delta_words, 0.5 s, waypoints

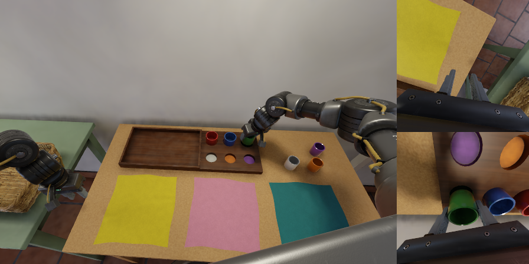R 246 695 556, -8 95 30, -97 0 -26, 59. L -438 654 248, 0 100 0, -99 0 -12, 35. Base. Head -12 50. Camera 1546, 0 77 64, 100 0 0

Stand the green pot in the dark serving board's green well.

R right 1 down 11 near 2 close 10 L right 0 B500500500
